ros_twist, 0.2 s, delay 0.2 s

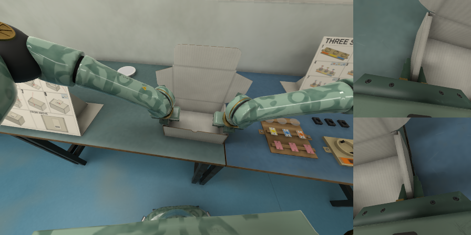R 463 -222 21, 38 -10 -92, -23 -97 1, 9. L 516 12 21, 39 -9 -92, -21 -98 0, 10. Base. Camera 179 -4 470, 61 -4 -80, -6 -100 0

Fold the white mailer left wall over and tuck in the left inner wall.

right_twist: {linear: {x: 0.000, y: 0.006, z: 0.033}, angular: {x: 0.05, y: 0.20, z: 0.01}}
right_gripper: {position: 0.034}
left_twist: {linear: {x: -0.002, y: 0.004, z: 0.063}, angular: {x: 0.04, y: 0.17, z: 0.00}}
left_gripper: {position: 0.033}
cmd_vel: {linear: {x: 0.000, y: 0.000}, angular: {z: 0.00}}
